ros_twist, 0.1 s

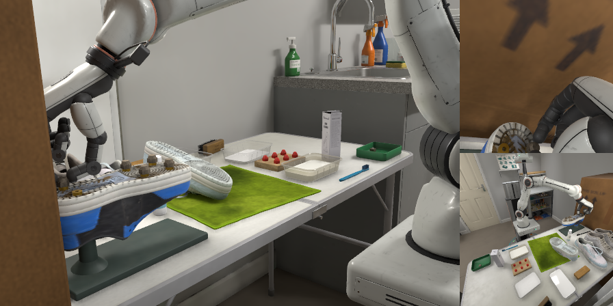R 499 530 857, 2 2 -100, 46 89 3, 2, tips 23 49 154, 26 82 157, 9 62 99, -14 58 88, -31 57 79. Base. Camera -164 844 1072, 66 -71 -24, -73 -68 -3

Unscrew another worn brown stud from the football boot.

twist: {linear: {x: 0.003, y: 0.015, z: 0.001}, angular: {x: 0.03, y: 0.00, z: 1.06}}
gripper: {position: 0.000}
thumb: {thumb_x: 0.000, thumb_y: 0.000, thumb_z: 0.000}
index: {index_x: 0.000, index_y: 0.000, index_z: 0.000}
middle: {middle_x: 0.000, middle_y: 0.000, middle_z: 0.000}
ring: {ring_x: 0.000, ring_y: 0.000, ring_z: 0.000}
little: {little_x: 0.000, little_y: 0.000, little_z: 0.000}
cmd_vel: {linear: {x: 0.000, y: 0.000}, angular: {z: 0.00}}
